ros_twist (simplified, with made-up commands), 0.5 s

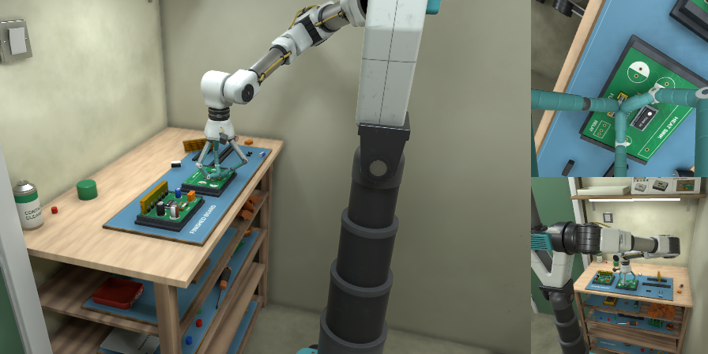R 438 -236 12, 1 0 -100, 100 -1 1, 2, tips 0 -7 164, 5 5 165, -6 5 165. Base. Camera 17 828 567, 23 -88 -42, -96 -27 3

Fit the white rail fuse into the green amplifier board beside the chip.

twist: {linear: {x: 0.009, y: 0.001, z: 0.016}, angular: {x: 0.01, y: -0.02, z: 0.00}}
gripper: {position: 0.000}
thumb: {thumb_x: 0.000, thumb_y: 0.000, thumb_z: 0.000}
index: {index_x: 0.000, index_y: 0.000, index_z: 0.000}
middle: {middle_x: 0.000, middle_y: 0.000, middle_z: 0.000}
cmd_vel: {linear: {x: 0.000, y: 0.000}, angular: {z: 0.000}}
